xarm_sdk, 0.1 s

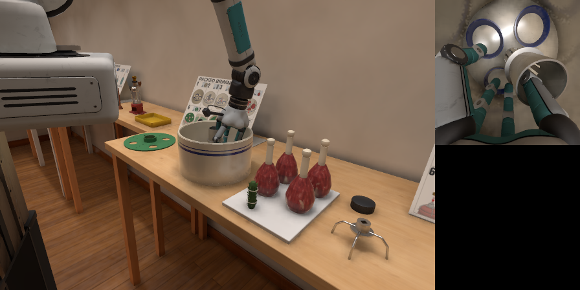R 489 292 944, -19 11 -97, 82 57 -10, 88, tips 0 -65 146, 24 -3 155, 38 52 146, -13 22 156, -26 -2 155. Base. Camera 170 -446 1269, 34 87 -36, 93 -36 2
arm.set_servo_cartesian([488.5, 292.4, 944.3, -174.2, -11.6, 123.6])
arm.set_gripper_position(472)
arm.move_thumb(0.0, -65.0, 146.5)
arm.move_index(24.2, -3.4, 155.1)
arm.move_middle(38.0, 52.4, 146.4)
arm.move_ring(-12.9, 22.5, 155.5)
arm.move_little(-25.8, -1.6, 155.3)
base.move(0.0, 0.0, 0.0)

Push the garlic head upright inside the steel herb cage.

arm.set_servo_cartesian([488.7, 292.2, 943.5, -174.3, -11.5, 123.6])
arm.move_thumb(0.0, -64.7, 146.6)
arm.move_index(24.1, -3.4, 155.1)
arm.move_middle(38.3, 52.4, 146.1)
arm.move_ring(-12.4, 21.4, 155.5)
arm.move_little(-26.1, -2.3, 154.8)
base.move(0.1, 0.0, 0.0)
